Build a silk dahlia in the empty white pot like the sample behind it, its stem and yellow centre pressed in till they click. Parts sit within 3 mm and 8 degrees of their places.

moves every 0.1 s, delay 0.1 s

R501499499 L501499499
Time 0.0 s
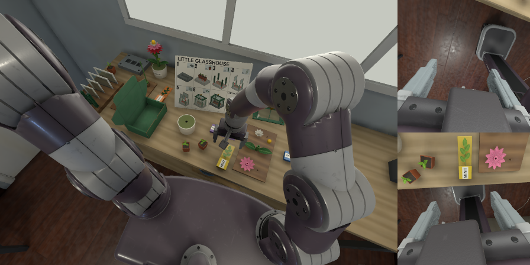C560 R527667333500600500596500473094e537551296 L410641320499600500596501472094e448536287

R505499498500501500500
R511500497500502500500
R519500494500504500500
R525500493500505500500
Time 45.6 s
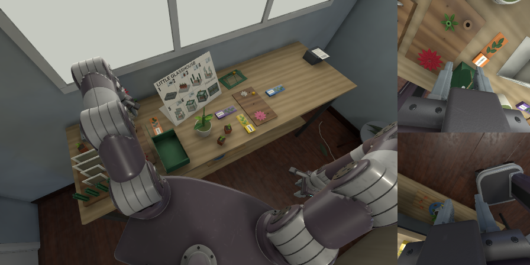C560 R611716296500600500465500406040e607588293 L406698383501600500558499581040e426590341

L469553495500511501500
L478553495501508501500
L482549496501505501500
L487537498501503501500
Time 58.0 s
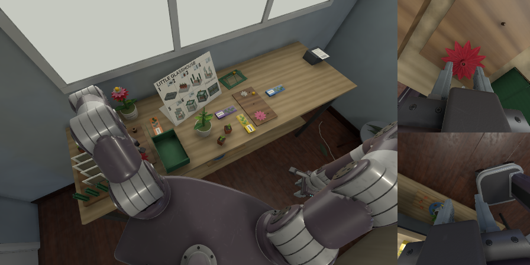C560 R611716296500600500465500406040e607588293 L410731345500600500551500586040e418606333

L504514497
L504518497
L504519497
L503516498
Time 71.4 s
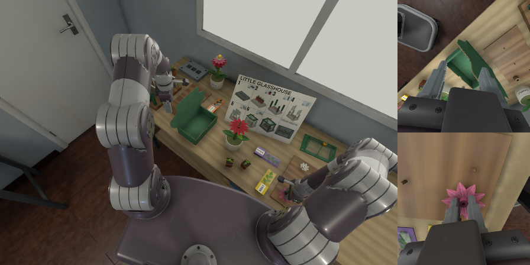C560 R609743295500600500465500406015e610615295 L461676388500600500502500600060e460570338

R499491500
R500479500500500500496
R499466502
R496457507
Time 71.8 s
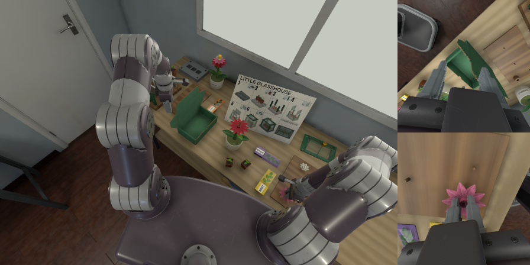C560 R609739295500600500465500406015e609611296 L461676388500600500502500600060e460570338

R492452521
R488452535
R484456545
R481461549e463468519 Le500500501
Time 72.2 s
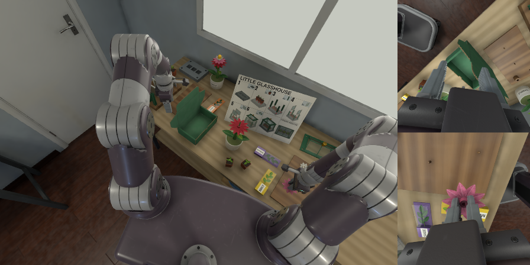C560 R607722302500600500465500406015e602592301 L461675388500600500502500600060e460570339

R479466552
R476468552
R471469551501501501500
R468470550
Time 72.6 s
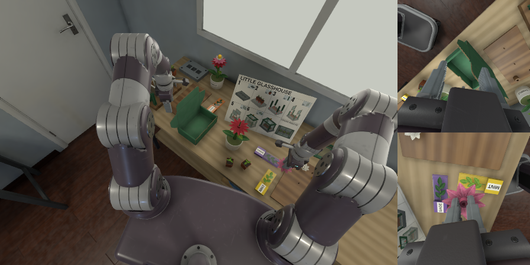C560 R598705325501600499465499406015e586580308 L461675387500600500502500600060e460569338

R465470548
R462470545
R457470542
R454471537
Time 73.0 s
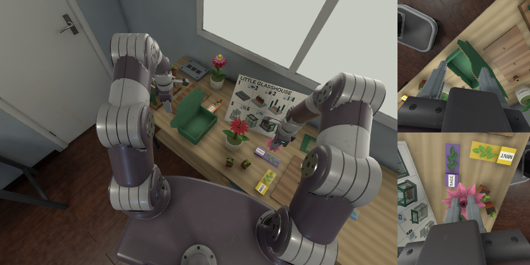C560 R586694343501600500464500407015e572574313 L461675387500600500502500600060e460569338

R453475531
R456480525
R464489518
R474496511
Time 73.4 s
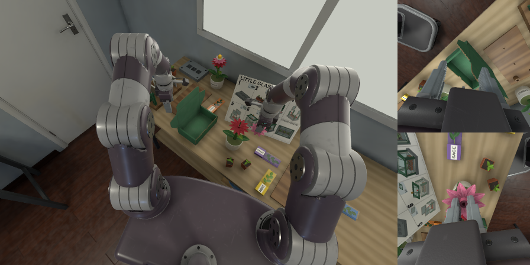C560 R565682359501600500464500407015e559571315 L462675387500600500502500600060e461569338

R487499504
R496499500
hold
hold
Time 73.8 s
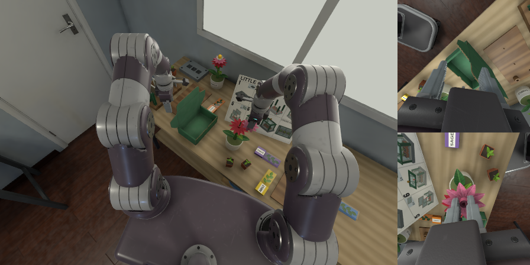C560 R558681362500600500464500407015e555571316 L462676387500600500502500600060e461569338

R496499503
R490500508
R484501512
R481501515
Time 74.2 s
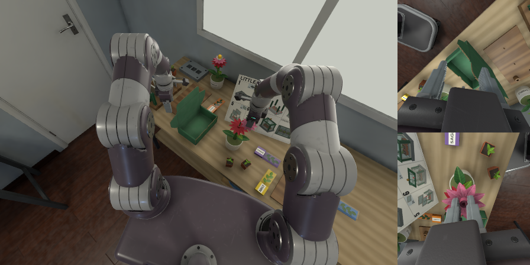C560 R556681364500600500464500407015e553573317 L462675387500600500502500600060e460569338

R483500513
R489500508
R495502503
R499505500
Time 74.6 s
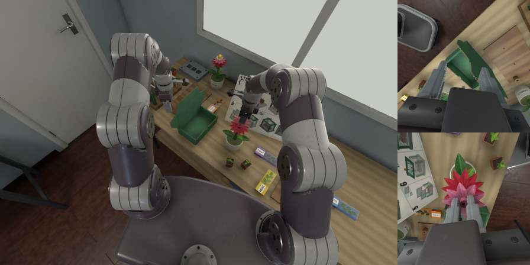C560 R549682369500600500464500407015e550576319 L462676387500600500502500600060e461569338

R501507499
R501507499
R500504499
R500501498
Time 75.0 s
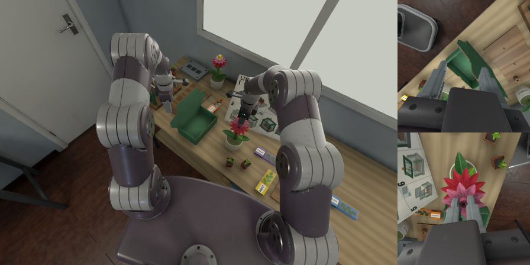C560 R548685370500600500464500407015e549578320 L462675387500600500502500600060e460569338

hold
hold
R500509499
R500518499
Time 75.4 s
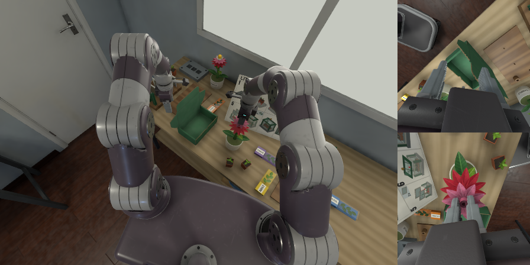C560 R548686370500600500464500407015e549579320 L462675387500600500502500600060e460569338

R501519499
R501514499500500500510
R500506498500500500507
R500501498
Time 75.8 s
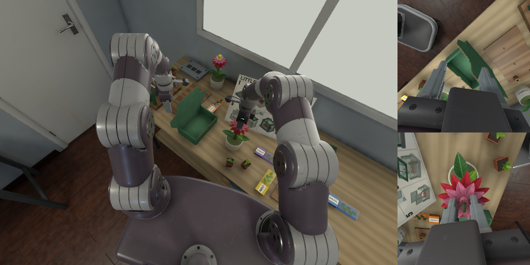C560 R548693370500600499464500407023e549584322 L462676387500600500502500600060e460569338

hold
R502498499
R506491497
R512484494
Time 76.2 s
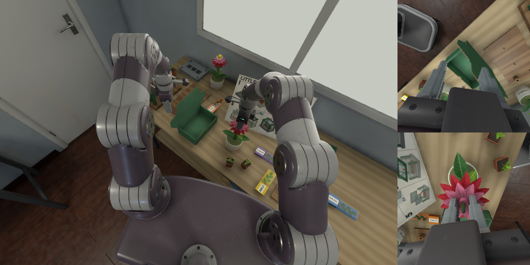C560 R549693370500600500465500407021e549584323 L462675387500600500502500600060e460569338

R528485488
R543491482500500500540
R554503477
R557515476
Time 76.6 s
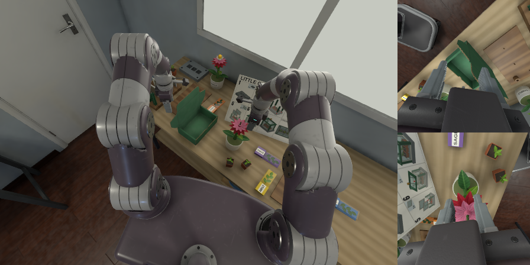C560 R562688365500600500465500406051e556578319 L462675387500600500502500600060e461569338

R558522476
R558524475
R558524475
R558523475
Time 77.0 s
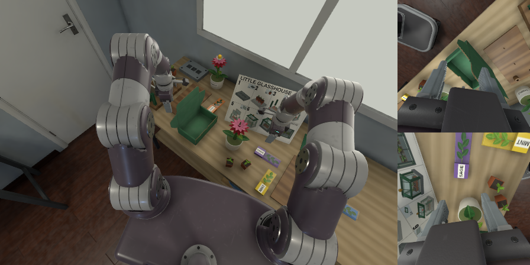C560 R583696356499600500464500407061e571582317 L461675387500600500502500600060e460569338

R558523474
R558524475
R558524476
R557525476
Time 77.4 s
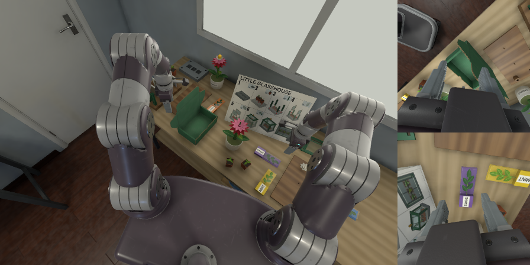C560 R611708345499600500465499407061e588590313 L461675387500600500502500600060e460569338

R555529477
R552533477
R546535480
R539536482
